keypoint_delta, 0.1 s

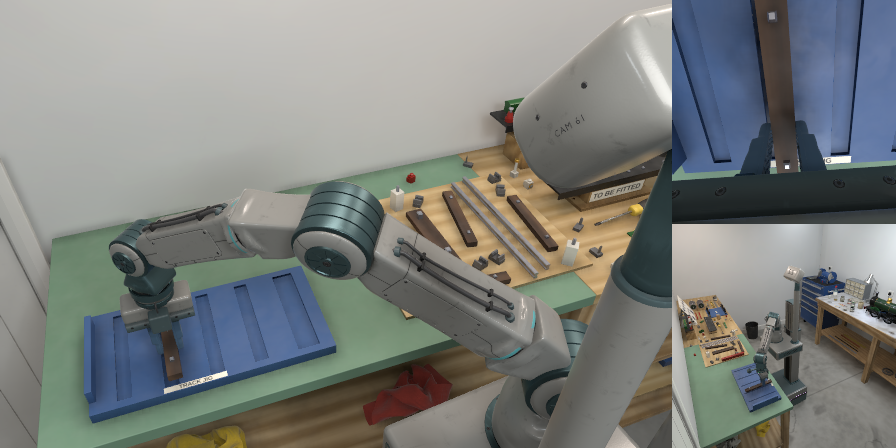R -307 783 635, 0 100 -1, 94 0 34, 23. Camera 846, -1 63 78, 100 1 0

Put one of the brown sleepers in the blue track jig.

R495505496521500507477500492
